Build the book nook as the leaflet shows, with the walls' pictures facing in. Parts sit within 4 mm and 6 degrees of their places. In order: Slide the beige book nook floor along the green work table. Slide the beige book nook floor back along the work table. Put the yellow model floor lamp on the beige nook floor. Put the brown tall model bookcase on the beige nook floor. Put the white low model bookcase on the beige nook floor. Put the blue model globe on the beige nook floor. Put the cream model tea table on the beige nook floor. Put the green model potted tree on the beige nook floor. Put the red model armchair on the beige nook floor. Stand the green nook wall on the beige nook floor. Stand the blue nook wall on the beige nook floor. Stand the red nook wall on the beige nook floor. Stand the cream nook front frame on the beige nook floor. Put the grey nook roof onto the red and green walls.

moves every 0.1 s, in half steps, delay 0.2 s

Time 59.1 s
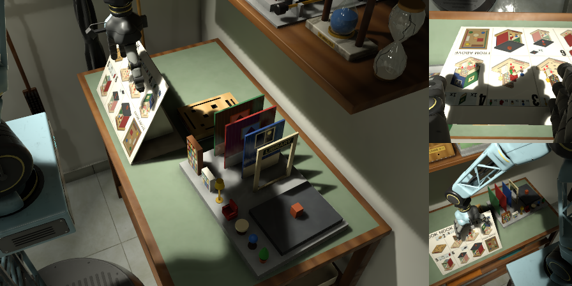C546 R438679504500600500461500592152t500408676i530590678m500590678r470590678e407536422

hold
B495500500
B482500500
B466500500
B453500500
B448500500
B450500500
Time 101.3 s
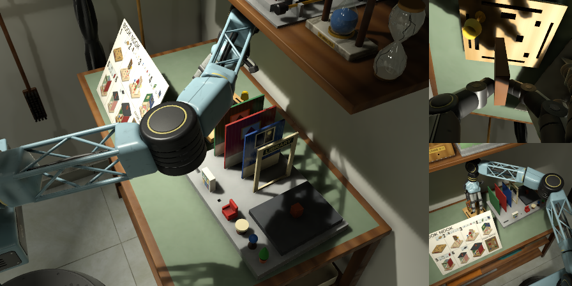C546 R508702525479594526423501437012t500481675i530595677m500517678r470596676e478646396

R549518523494506502500e486520569
R534518504496504500500
hold
hold
hold
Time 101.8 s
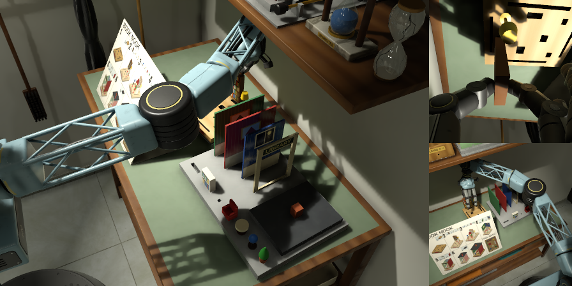C546 R519705533476594523420495440012t500481675i530595677m500517678r470596676e475650418

hold
R502502498498502500500
R502506498
R502510500498500502500
R502510500
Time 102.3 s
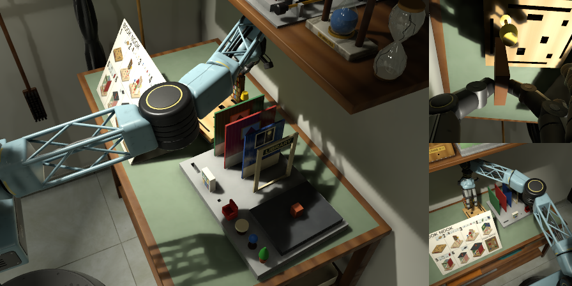C546 R519706533477595523420495441012t500481675i530595677m500517678r470596676e475650418

R500510500
R498512500
R500512498
R500514500
R500512500
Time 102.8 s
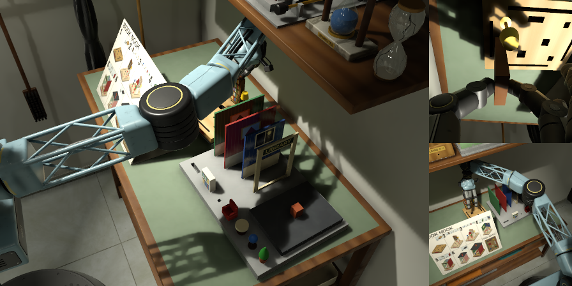C546 R519709533476594522420494441012t500481675i530595677m500517678r470596676e475652419

R500512500
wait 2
R500504500
hold
Rt500510496m500482493r500499500
R500502500t500503499m500494498r500499500
R500500500t500499500m500500501r500501500
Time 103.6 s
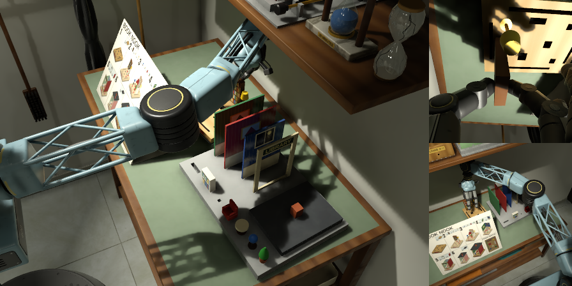C546 R519711533476594522420494441013t500481675i530595677m500517678r470595676e475653419

Rm500501500r500501500
Rt500499500
Rt500499500m500500499
Rt500497500m500502499
Rt500492500i500510495m500507500r500509495
Rt500489500i500517491m500511500r500516491
Rt500492500i500521487m500508500r500520487
R500488500i500519487r500518487
R500464500m500501500r500513490
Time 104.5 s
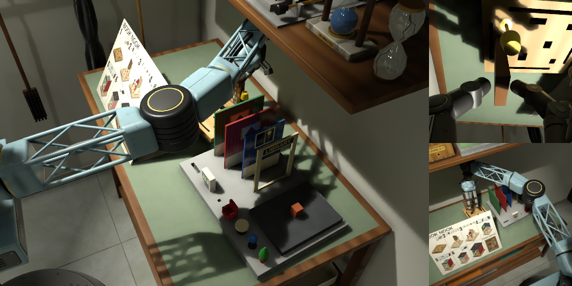C546 R519711533476594522420494441032t500472675i530607671m500527678r470607670e475653419

R497442490500500498500i500508493r500508493
R487436471502498496500i500504496r500504496e506464454
R479446449504496494500r500503498e516472419
R468472426504494492500i500502498e520478387
R458492414502492490500e516482373
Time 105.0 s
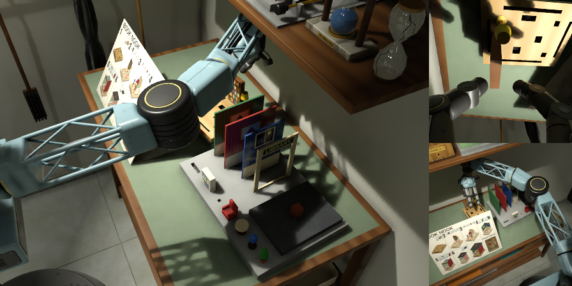C546 R518700529478595523420496440036t500469675i530623658m500529678r470623658e475647415

R451502405502492490500e511484366
R447506401503492490500e503484368
R445508397501492490500e494482372
R441504397500492492500e488482379
R439498401498494492500e482480385
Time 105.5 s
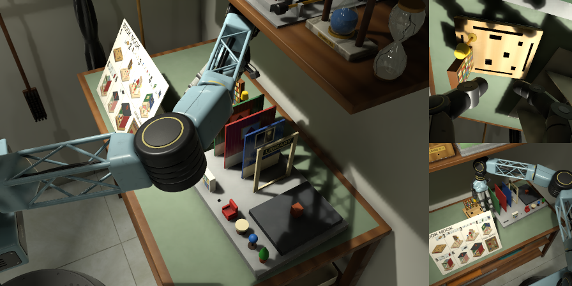C546 R506699506487596524424506435036t500469675i530624657m500529678r470625657e478642383

R437496401498496494500e477480393
R433494404498498496500e471478396
R431494406498502498500e467478402
R431496406496506500500e465480406
R437502405496508502500e463486408
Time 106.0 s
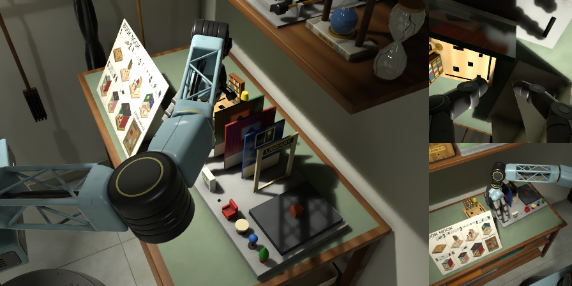C546 R490698480494597524427512433036t500469675i530624657m500529678r470625657e473636352

R457514398496510506500e461496408
R481528395496514508500e460510412
R511540396493516512500e464520418
R535546406493514512500e473528437
R560550429491514514500e492532468
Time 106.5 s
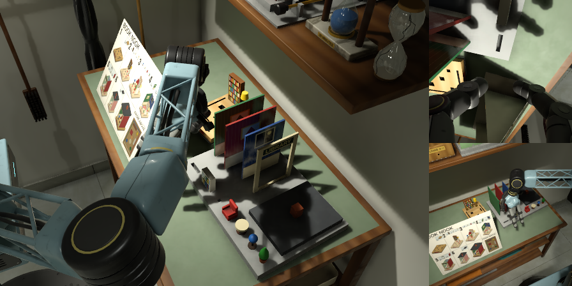C546 R479702454494597522420508440036t500469675i530624657m500529678r470625657e462633327

R571554451489512513500e508530498
R563550479490510509500e519528519
R544542494494506506500e519520523
R524524501
hold
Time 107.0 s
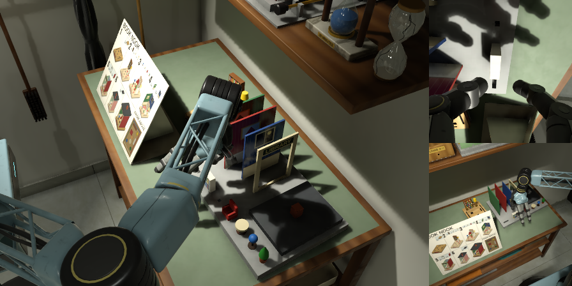C546 R493715440485598516414496449036t500469675i530624657m500529678r470625657e461641320

R500500500
hold
hold
hold
R498512502t500503500m500497500
R498524500t500504500m500496500
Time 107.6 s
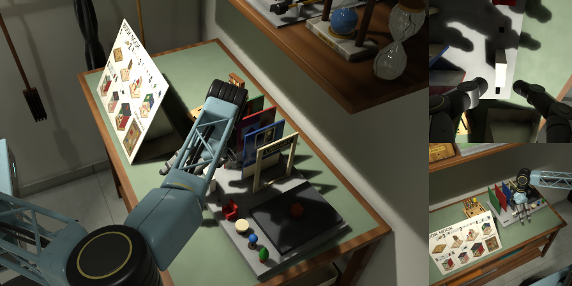C546 R495717440485598516414495450036t500469675i530624657m500529678r470625657e462642322

R498534500500500502500m500496500
R500534500t500504500m500496500e506526500
R500530500t500504500m500496500
R500520500t500504500m500496500
R498508500t500504500m500496500
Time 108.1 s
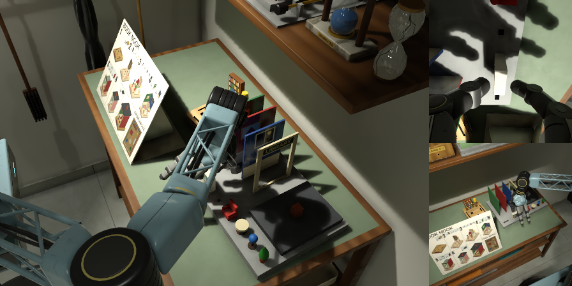C546 R495724440484598516414494449027t500474675i530624657m500524678r470625657e463647322

Rt500504500m500496500
R500500500t500504500m500496500
Rt500504500m500496500
Rt500504500m500496500
Rt500502499i500500501m500496498r500499501
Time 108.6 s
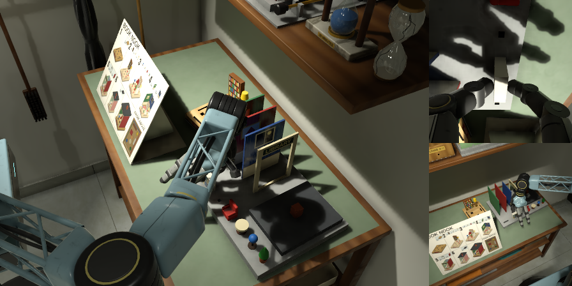C546 R494726440485598516414494450017t500478675i530624657m500519678r470625657e463647322

Rt500507497i500495504m500487495r500496504
Rt500512495i500493506m500479491r500493506
R500498500t500513494i500492506m500478490r500491507
R500486500t500514495i500492506r500490507
R500470500i500492506r500494505
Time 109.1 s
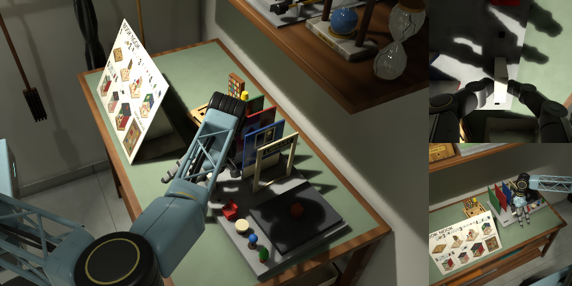C546 R494726440485598516414494450012t500480675i530618662m500516677r470616664e463647322

R500458500t500514495i500492505r500498502
R498450502500502500500i500492505e494476500
R494434508502512498500i500492505r500499500e488464495
R491416514502522496500i500492505e482448495
R491408520504530494500i500492505r500501499e480438499
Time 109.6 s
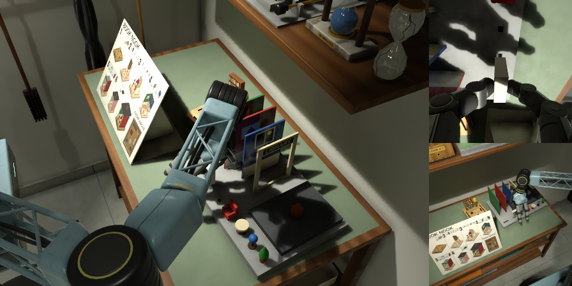C546 R494716441485598516413495451012t500481675i530608669m500516677r470608670e462643322

R495412526504534494500i500491504e480440501
R502418530506538494500e482442505
R506422532506538496500e483444511
R510426535508536498500e485448513
R514430539508536498500e487448519
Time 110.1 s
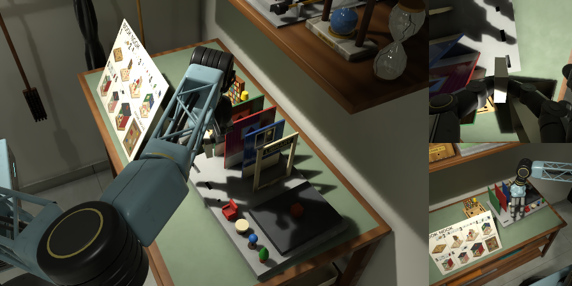C546 R494694447496597523402501479012t500481675i530595676m500516677r470603673e457628322

R518436541510536497500e491456522
R520442545510536497500
R522448547510536499500
R521452551512536499500
R521462553512536499500
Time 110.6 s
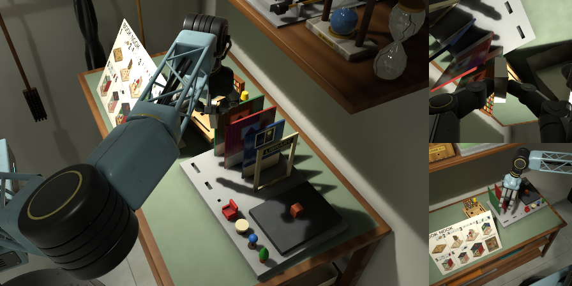C546 R498677458507595529401503512012t500481675i530595676m500516677r470603673e454615327

R517474555512536499500
R513492563512536499500e502472540
R509508569512536497500e506476546
R502534574510534497500
R496556582508532498500
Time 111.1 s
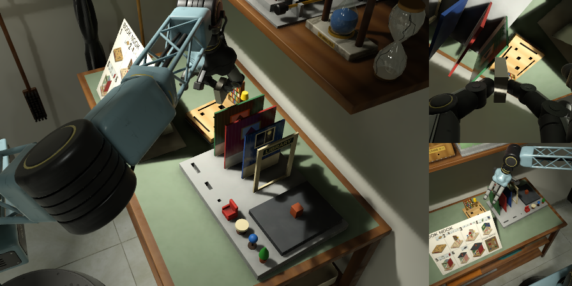C546 R503670473518592535410501544012t500481675i530595676m500516677r470603673e453605338

R494572582504528500500
R496580578500526504500e527502591
R500584572498522506500e535522596
R508586571494520510500e539536598
R519588565491518514500e543550600
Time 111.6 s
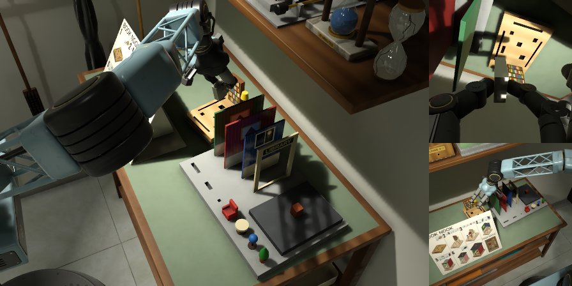C546 R503686493526591532426498567012t500481675i530595676m500516677r470603673e458600358

R531590558489518515500e543560598
R542590544489516515500e540568586
R544584534489514515500e533570570
R535570520493510512500e524558549
R522554509e515538525
